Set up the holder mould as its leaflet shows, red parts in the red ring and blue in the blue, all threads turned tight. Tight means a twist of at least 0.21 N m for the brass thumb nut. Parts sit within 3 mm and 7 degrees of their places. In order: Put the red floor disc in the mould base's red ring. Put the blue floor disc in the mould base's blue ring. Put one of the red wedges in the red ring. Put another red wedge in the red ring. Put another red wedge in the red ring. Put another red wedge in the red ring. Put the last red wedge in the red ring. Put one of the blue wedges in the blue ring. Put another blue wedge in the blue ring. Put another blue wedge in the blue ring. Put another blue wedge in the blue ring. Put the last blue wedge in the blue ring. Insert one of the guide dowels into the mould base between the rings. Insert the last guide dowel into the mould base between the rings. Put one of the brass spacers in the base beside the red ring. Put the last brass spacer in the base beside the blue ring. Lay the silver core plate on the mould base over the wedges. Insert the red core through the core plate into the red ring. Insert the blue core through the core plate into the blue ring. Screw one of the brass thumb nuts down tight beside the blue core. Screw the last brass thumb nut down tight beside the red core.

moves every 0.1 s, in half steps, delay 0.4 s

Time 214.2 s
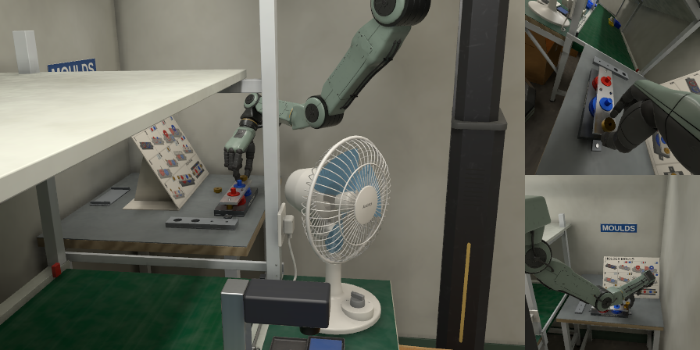C516 R479625692498600497447496416021t519528648i520584650m508552589r487548579e545565655

R506498506
R509496514
R497498524
R487500532
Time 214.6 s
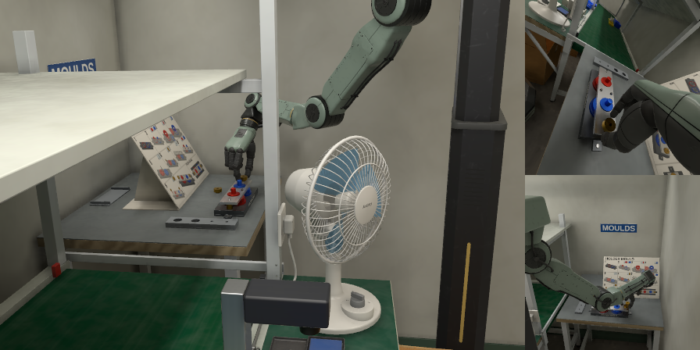C516 R479624692498600497446496416021t519528648i520584650m508552589r487548579e545565655

R495500537i500497500
R510500539i500495499
R528498529i501493499
R540500512i501492499
